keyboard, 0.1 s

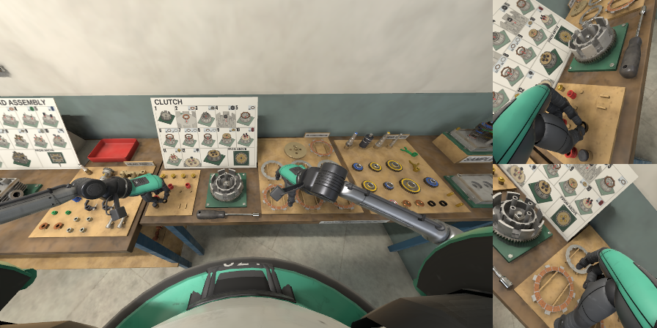R 124 478 273, 1 100 0, -28 1 96, 59, tips 15 -4 125, 15 97 125, 6 44 74, -10 40 66, -21 39 60. L -304 547 277, 2 100 3, -69 4 -72, 0, tips 16 -37 123, 17 -54 123, 6 -45 64, -10 -42 57, -22 -41 52. Base. Head -3 51. Camera 596, 0 78 62, 100 0 0

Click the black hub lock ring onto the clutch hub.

-
